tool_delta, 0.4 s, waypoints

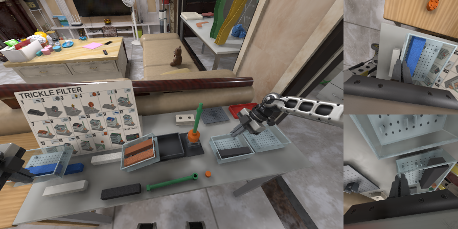R 294 509 340, -46 88 -9, 19 0 -98, 3. L -455 433 124, 0 100 0, -17 0 98, 3. Base. Camera 1314, 0 74 67, 100 0 0

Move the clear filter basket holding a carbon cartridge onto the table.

R500501501500500500515 L500500500500500500497 B500500500
